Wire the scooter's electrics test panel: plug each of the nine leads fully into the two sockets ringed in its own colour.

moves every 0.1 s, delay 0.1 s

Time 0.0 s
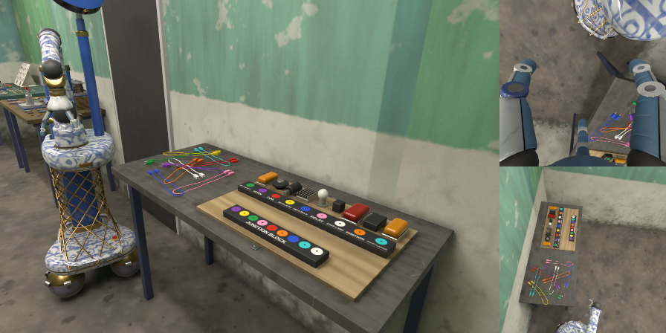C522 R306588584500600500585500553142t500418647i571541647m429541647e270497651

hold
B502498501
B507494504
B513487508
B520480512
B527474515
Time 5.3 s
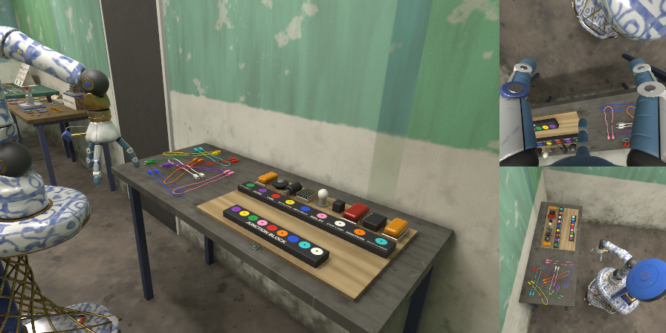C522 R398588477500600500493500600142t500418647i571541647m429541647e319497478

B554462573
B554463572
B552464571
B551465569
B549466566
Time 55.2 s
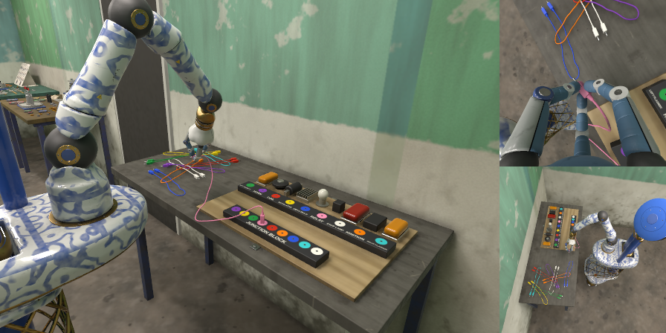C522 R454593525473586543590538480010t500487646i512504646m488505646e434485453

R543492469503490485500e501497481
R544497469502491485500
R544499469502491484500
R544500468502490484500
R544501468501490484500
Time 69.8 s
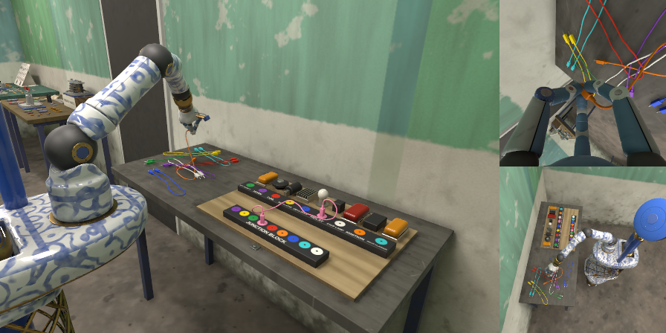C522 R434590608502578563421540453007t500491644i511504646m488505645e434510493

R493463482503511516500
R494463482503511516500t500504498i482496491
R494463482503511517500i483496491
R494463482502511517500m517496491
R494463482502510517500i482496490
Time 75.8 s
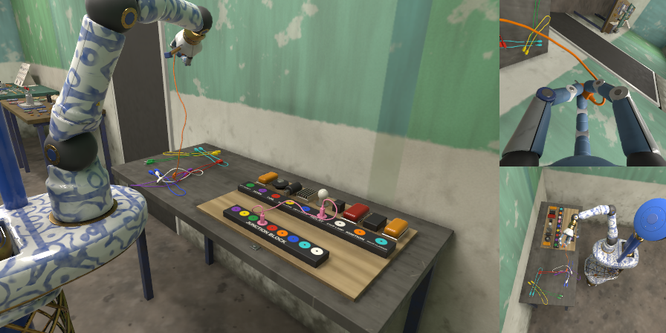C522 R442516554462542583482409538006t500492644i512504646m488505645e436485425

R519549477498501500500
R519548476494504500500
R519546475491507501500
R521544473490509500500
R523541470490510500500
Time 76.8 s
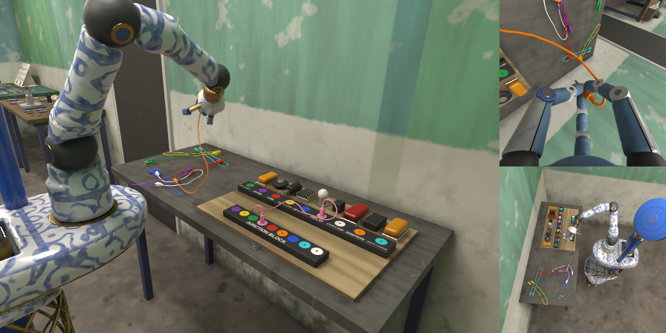C522 R468560522483559579498420560006t500492644i512504646m488505645e437489411

R531521459492511500500
R532520459493511499500
R532520459494512499500
R532520459494512500500
R532520459494512500500
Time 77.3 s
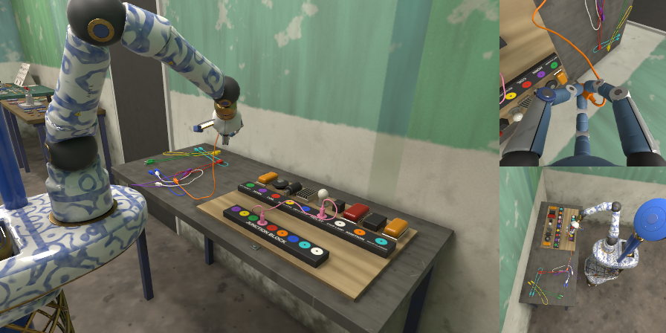C522 R485572500499568573511428568006t500492644i512504646m488505645e434489407

R532520459495512499500
R532520458496513499500
R532520458496513499500
R532521459496513498500
R532521460497513498500
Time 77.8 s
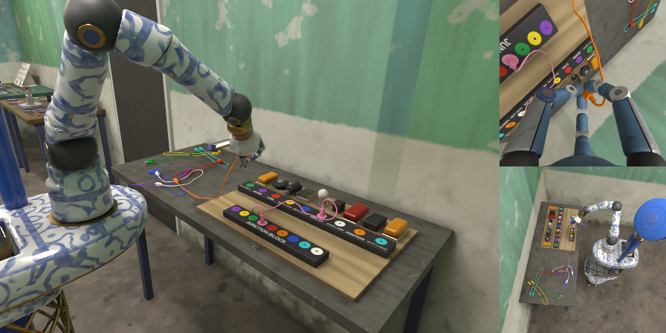C522 R502582480513573567524432569006t500492644i512504646m488505645e435491403

R532522459497513498500
R530525460498513498500
R528529464498513498500
R523535470498512497500
R518538477499511497500
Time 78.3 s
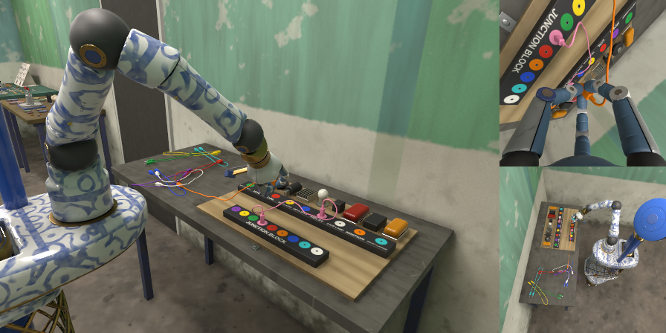C522 R519595459530575559538434564006t500492644i512504646m488505645e440499395

R510537486500507498500
R504533494500504499500
R501526499
R500519501499500500500
R500510500
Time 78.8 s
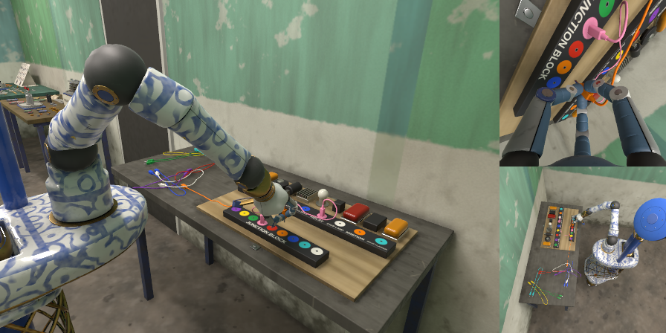C522 R524613452539574555543432560006t500492644i512504646m488505645e447512388

hold
R499500500
hold
hold
R499504499501500503500
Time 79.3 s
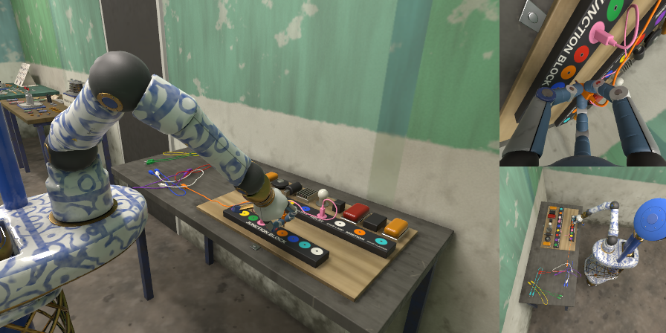C522 R524615452539574555543433561006t500492644i512504646m488505645e449514387

R498509498502500505500
R499509499502500504500
R499508499
R500506500
R500505500
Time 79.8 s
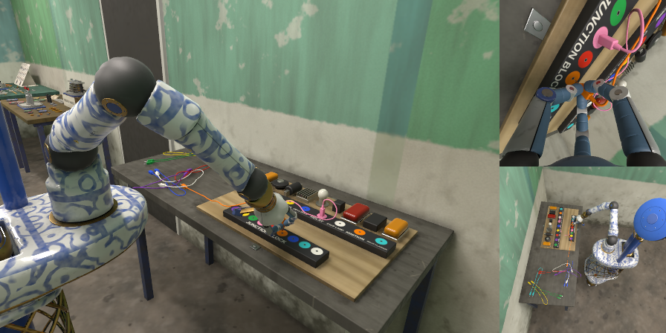C522 R523619452535575556546434559006t500492644i512504646m488505645e451517387

R500506500
R500507500
hold
Ri484493491
hold
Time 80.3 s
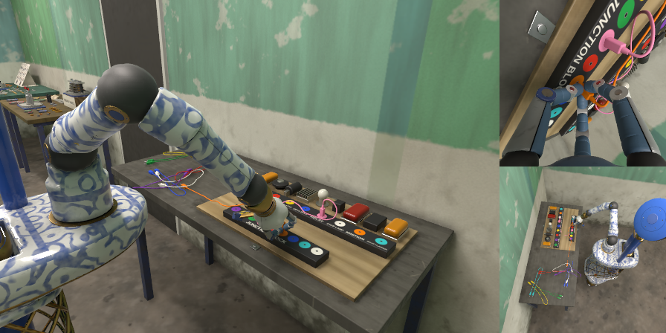C522 R524622452535575557546434559006t500492644i511504646m488505645e451518386

hold
R500504501t500513492i476488484m522488485
R500508501t500521486i468483473m531484475
R501509501i467483473m531483475
R501510501t500520486i467483472m532483474
R501511503t500519487
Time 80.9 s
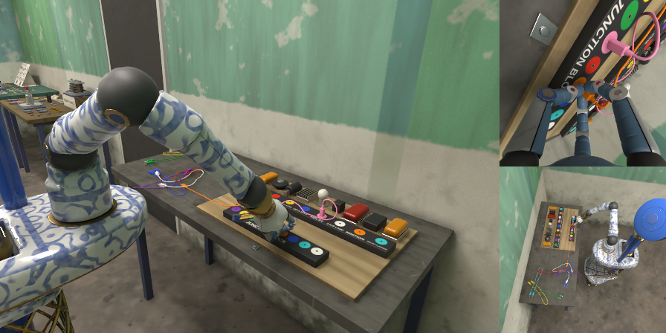C522 R523623452535575557546434559004t500495643i511504645m489506645e452520386

R501511503
R501509502t500519487
R502508502
R502504502
R501501502
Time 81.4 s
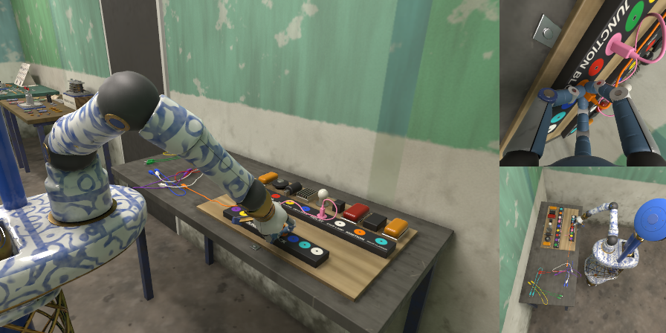C522 R523625452535574557546433559003t500496642i511505646m489507645e452521385

R501501502
R501501502t500518487i468483473m531483475
hold
hold
Rt500509494i482491489m517491490
Rt500501500i499500500m501500500
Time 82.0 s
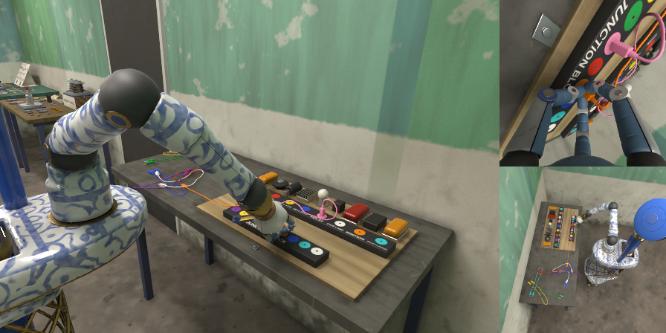C522 R523624452535575556546434559003t500496643i511504646m489506645e452520386

Rt500499500i501500500m499500500
Rt500498500i501501500m499501500
Ri501501499m499501499
Rt500497500i501501499m499501499
R500500501t500490502i504503500m495503500
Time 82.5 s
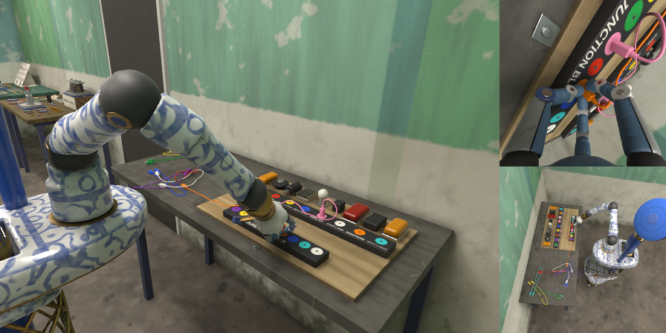C522 R523624452535575556546434559009t500494642i514506646m486507645e452521386

Rt500486504i504504501m494504501
Rt500484505
Rt500483505m499501501
Rt500482506m501499501
R500502499t500481506
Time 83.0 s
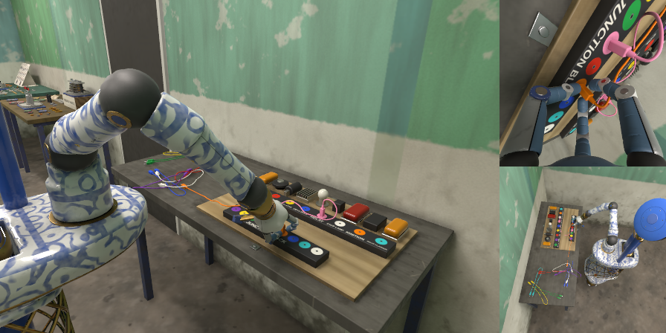C522 R524624452535575556546434559020t500488642i517509647m481511646e452520386

R500502499t500480507
Rt500479507m501500500
R499501499t500479507
R499500499t500478508
R499497498t500478507
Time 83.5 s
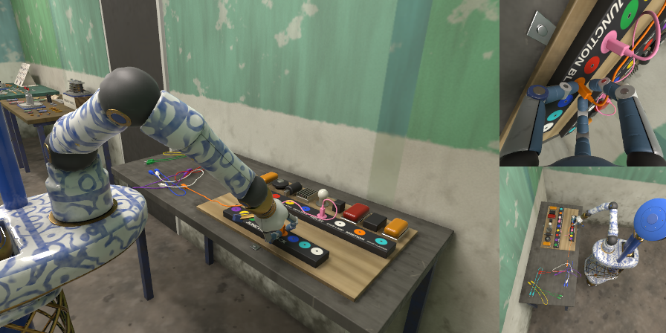C522 R524623452535575556546434559022t500483644i517509647m483510647e452520386

R498492496t500479507
R496484493t500480505
R495476492t500485503e486479503
R492468493501502503500t500497500e483470511
R487460496501504508500t500513497e481461520
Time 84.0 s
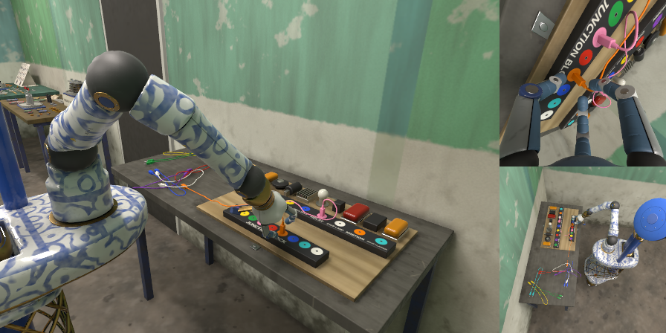C522 R521612449535575556548434558036t500462651i517509647m483510647e446510388

R480459504501506512500t500517496e479457529
R472463515502507515500t500514497
R466471526502508517500t500507498
R464480533501509518500t500503499
R463489537500509518500
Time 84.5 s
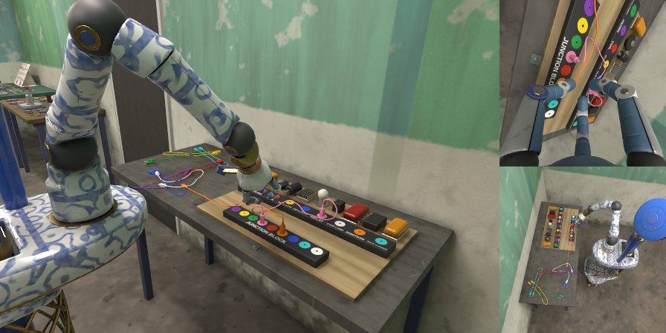C522 R506596458521582553571450549024t500479647i517509647m483510647e435490406

R463494539500509518500
R464498539500509517500
R465500540500509517500
R464501540499509517500
R464502540498509517500
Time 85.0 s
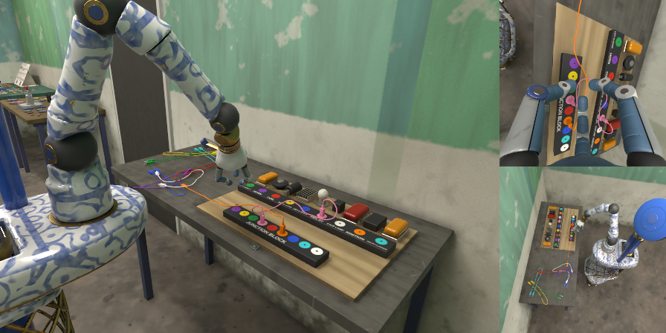C522 R486595478504587550591476535024t500480647i517509647m483510647e431483423

R465502540498510517500
R465502540497510517500
R465502540497510516500
R464501540497510516500
R465501540496510516500
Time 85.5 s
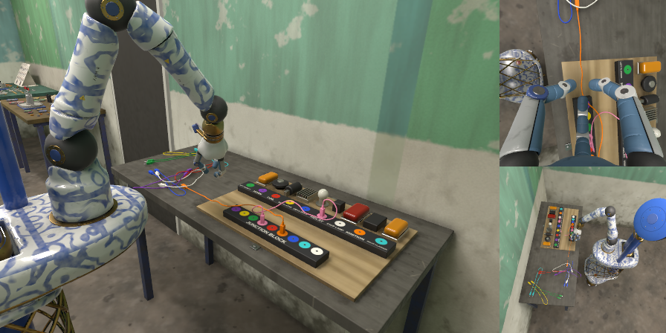C522 R468596497489588546598503519024t500480647i517509647m483510647e431482433

R465502540495510516500
R465503540495510516500
R464503539495510516500
R465504539495510516500
R465507539494510516500
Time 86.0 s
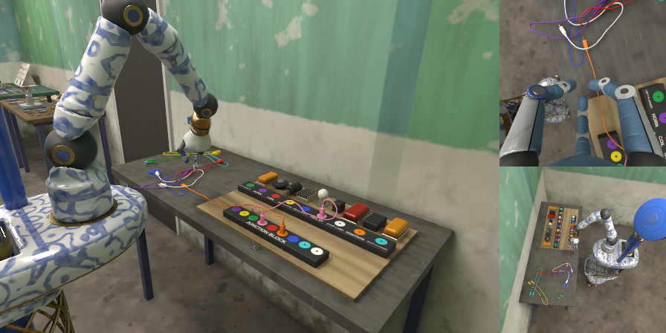C522 R447598520470586540594535497024t500480647i517509647m483510647e435484448

R465510538493510515500
R465514537493510515500
R466520535493510515500
R470527531492510515500
R475533525492509513500e522531530
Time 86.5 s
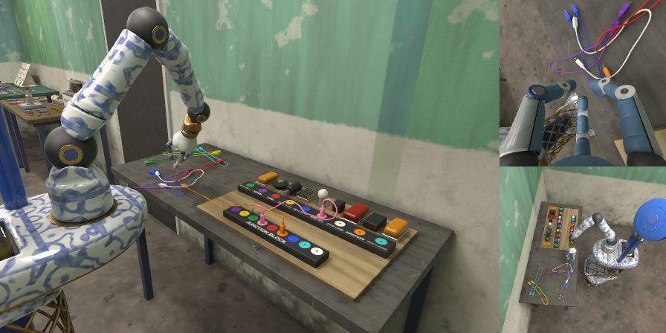C522 R430605537455582536580555477024t500480647i517509647m483510647e440492462

R481536517493508512500
R488534509495506509500
R492529505497504506500
R495519503498502503500
R498508501
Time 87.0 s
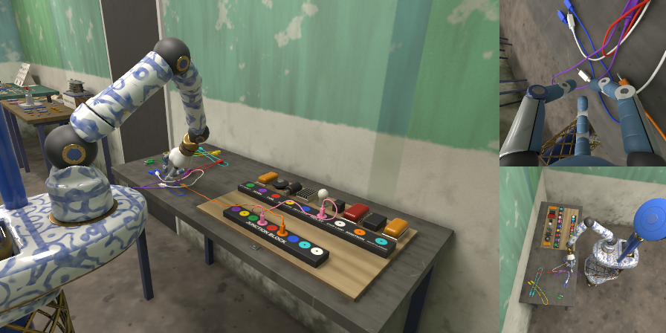C522 R421622544444577532567564462024t500480647i517509647m483510647e450508475

R500502500
hold
hold
hold
R495504502
R489509505
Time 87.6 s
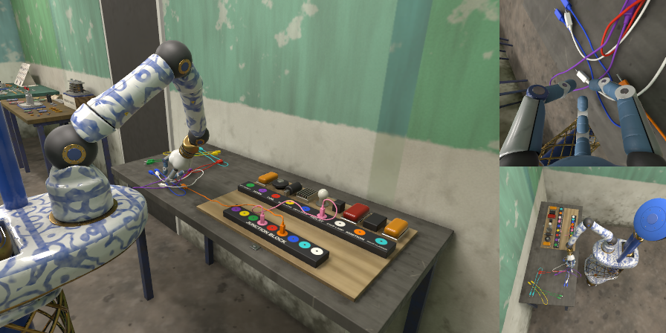C522 R421623544445577532566564462024t500480647i517509647m483510647e451510477

R486511506
R487511506500499500500
R487511506
R488510506
R492509504
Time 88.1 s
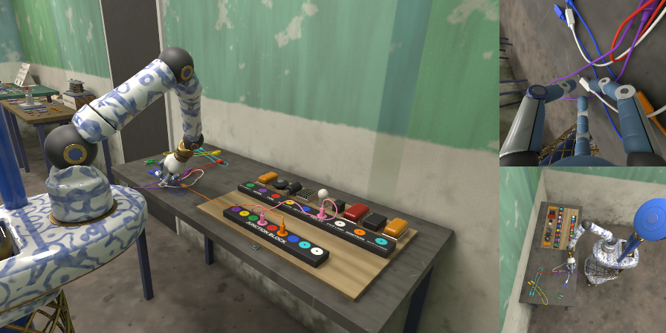C522 R414629547444577531567564462024t500480647i517509647m483510647e451515482

R497507502
R499505501
R498504501
hold
R500501500
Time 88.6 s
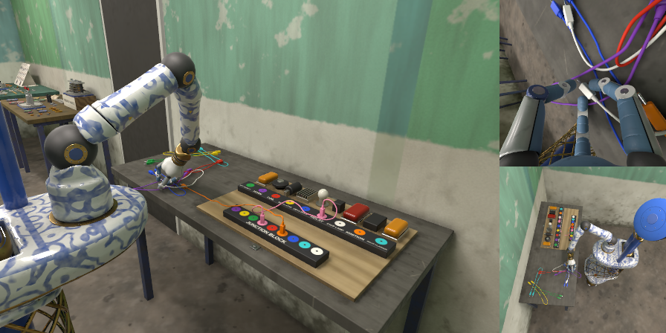C522 R412632548444577531567564462024t500480647i517509647m483510647e452517483

Ri500501500
hold
Rt500503500i498500500m502499500
R499502500t500505500i496499500m504498500
R499504500t500505500
R499504499t500505500i496499500m504499500
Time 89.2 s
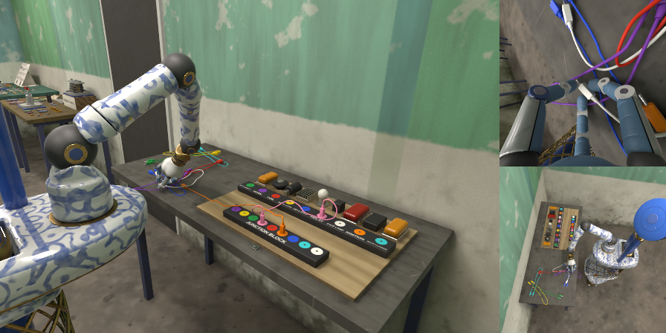C522 R412633548444577532567564462018t500483647i516508646m485507646e452518483

R500504499t500505500i496500501m504499501
R499504500t500504500i496500501m504500501
Rt500502499i497502500m503501500
Rt500508496i490498496m509498496
Rt500513494i485495492m515495492
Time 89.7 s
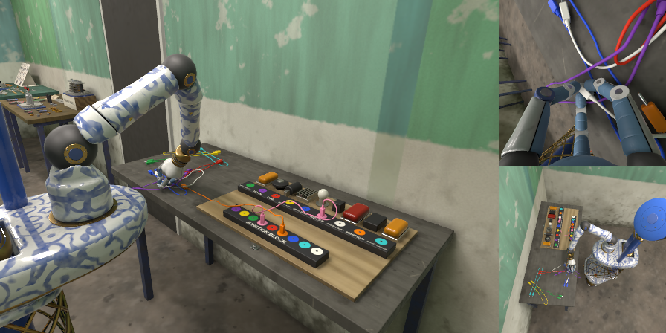C522 R412633548444577532567564462011t500487647i513504646m488504646e452518483

Rt500514493i483494491m516494491
hold
Rt500512494
R500503500
R500501500
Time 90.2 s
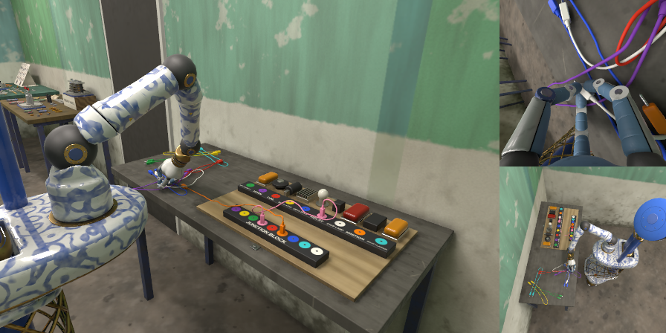C522 R412633548444576532567564462007t500490646i512503646m489503646e452518483

R501493499
R503482498501500499500
R505471498505496498500
R506466497509492496500
R507464499512490494500
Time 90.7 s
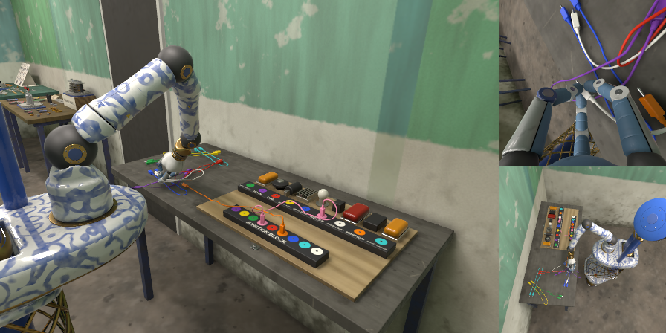C522 R413625547444576533569565468006t500492645i512504646m489504646e451513480

R506463501514489493500
R506463503514488493500
R507463504513488493500
R507463506513488493500
R507463507514489493500
